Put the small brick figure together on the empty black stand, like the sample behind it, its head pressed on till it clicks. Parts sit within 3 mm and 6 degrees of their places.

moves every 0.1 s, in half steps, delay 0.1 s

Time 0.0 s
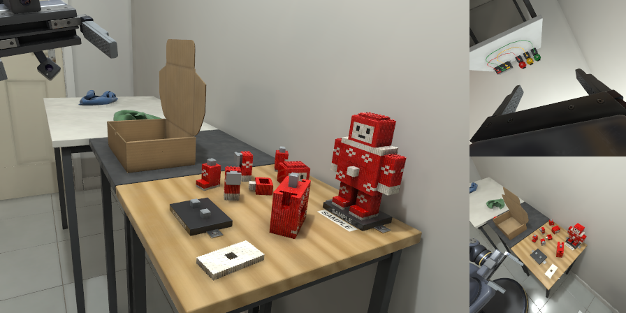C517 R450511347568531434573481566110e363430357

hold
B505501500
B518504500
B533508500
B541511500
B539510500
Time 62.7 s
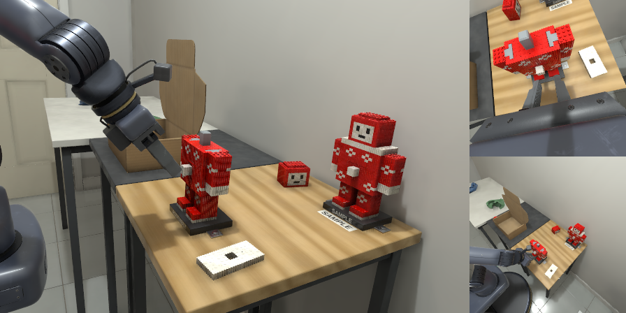C517 R473558388551580530550500413028e375462380

R546538437502494498540
R564546442502494498532
R566546444500494496500
R566544444500494496500
R562542448500494496500
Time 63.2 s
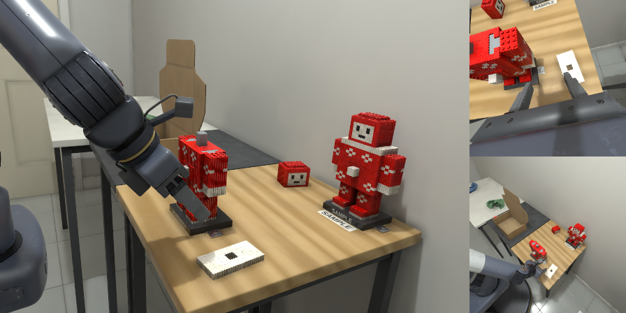C517 R486568371551578534555500417069e398461374

R551536457500494498500
R538526469500496498500
R521514481
R509504493
hold
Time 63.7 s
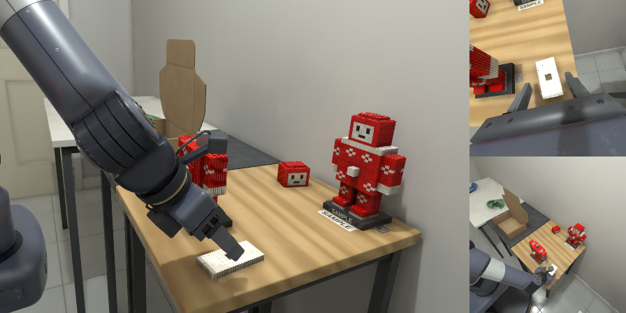C517 R497575363551577537559500419070e416466365

hold
R500500500
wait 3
R508510507502500500500
R515520513
R517526515
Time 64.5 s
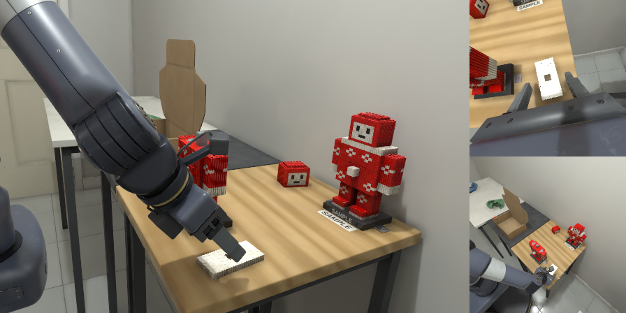C517 R498576363552577537558500419070e417467364

R515526511
R513526511
R511524509
hold
hold
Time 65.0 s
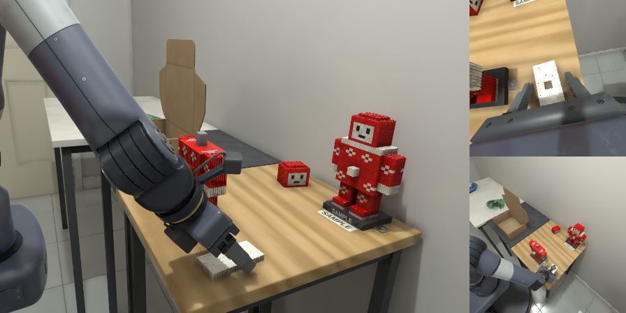C517 R502583366551577537558501419070e425470363

R498500500
R498500500500500500460
R500500500500500500460
R500500500500500500460
R500500500500500500460
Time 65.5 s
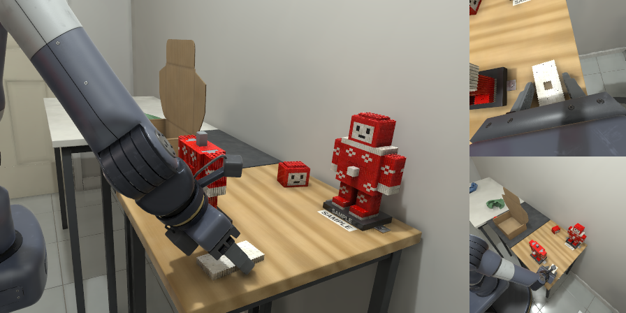C517 R502584366551577538558501419056e425470363

R500500500500500500460
R500500500500500500490
R500500500500500500490
R498500500500500500490
hold
hold
R500500502
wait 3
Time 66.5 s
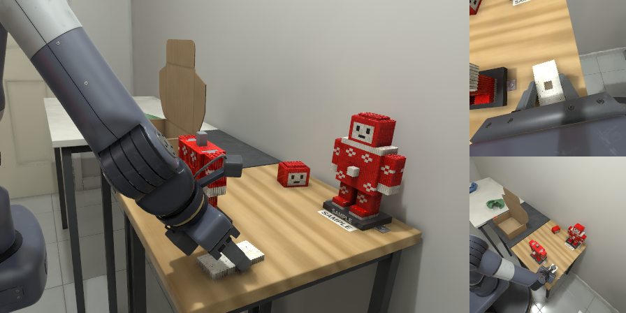C517 R502584366551577538558501419047e425470363

R500470502500502500500
R498436504500506502500
R493414510496516506500
R491406517493526512500
R489400521493532514500
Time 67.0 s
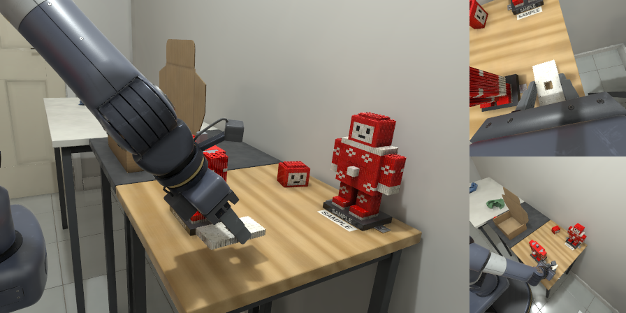C517 R501570368552580531551501414047e415466368

R489398521493536516500
R486402523495538518500
R484404525497540516500
R482416531499550514500
R481434537499558512500
